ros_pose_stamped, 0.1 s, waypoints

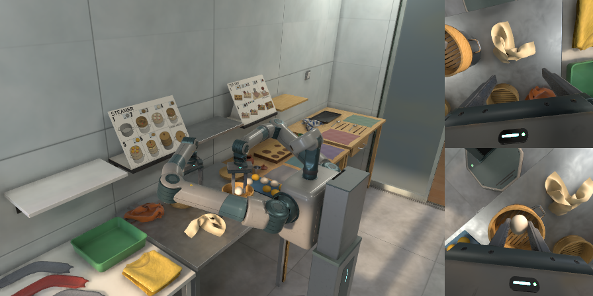R 463 -20 159, 0 0 -100, 68 73 0, 47. L 595 210 206, 0 0 -100, 0 100 0, 128. Base. Camera -549 1257 1126, 61 -68 -40, -74 -67 1
right_pose: {position: {x: 0.4627, y: -0.0202, z: 0.1588}, orientation: {x: -0.366, y: -0.930, z: 0.000, w: 0.001}}
right_gripper: {position: 0.0471}
left_pose: {position: {x: 0.5952, y: 0.2098, z: 0.2056}, orientation: {x: 0.001, y: -1.000, z: 0.000, w: 0.001}}
left_gripper: {position: 0.1280}
base: {forward: 0.0000, left: 0.0000, turn_left: 0.000}

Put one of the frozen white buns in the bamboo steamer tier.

right_pose: {position: {x: 0.4627, y: -0.0199, z: 0.1326}, orientation: {x: -0.366, y: -0.931, z: -0.001, w: -0.002}}
right_gripper: {position: 0.0461}
left_pose: {position: {x: 0.5954, y: 0.2096, z: 0.2055}, orientation: {x: 0.001, y: -1.000, z: 0.000, w: 0.001}}
base: {forward: 0.0000, left: 0.0002, turn_left: -0.001}
